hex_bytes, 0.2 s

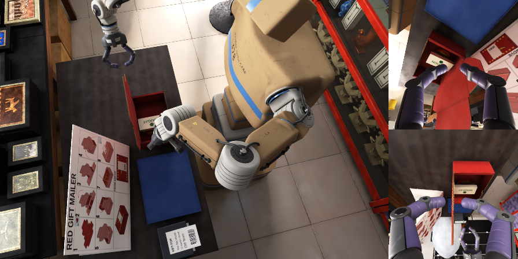R -253 976 688, 14 88 -45, 97 -4 23, 24, tips 0 -20 130, 0 20 130. L -89 983 384, -20 96 22, -67 3 -74, 21, tips 0 20 145, 0 -18 145. Base. Camera 1191, 4 92 39, 100 -4 0

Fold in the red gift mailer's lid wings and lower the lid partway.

80E7F28277EE815809CF080080080080080080080799273D906736ADBDDD800800800800800800800800800
